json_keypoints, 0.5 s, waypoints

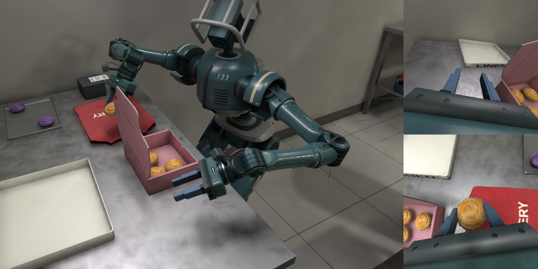R 460 -195 995, 56 0 -83, 3 -100 3, 57. L 576 324 1003, 77 -55 -33, -58 -81 1, 45. Base. Camera 973 817 1596, -58 -59 -55, -72 70 1
{"right": {"points": [392.7, -194.4, 1094.7, 458.6, -156.6, 994.3, 460.9, -233.2, 996.2]}, "left": {"points": [484.5, 390.2, 1042.4, 557.6, 297.6, 1003.2, 595.3, 350.1, 1002.8]}, "base": [0.0, 0.0, 0.000]}

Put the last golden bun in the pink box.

{"right": {"points": [392.5, -194.3, 1095.7, 458.5, -156.6, 995.3, 460.8, -233.0, 997.3]}, "left": {"points": [484.0, 389.8, 1043.7, 556.9, 297.1, 1004.4, 594.7, 349.7, 1003.9]}, "base": [-5.4, 17.7, -0.025]}
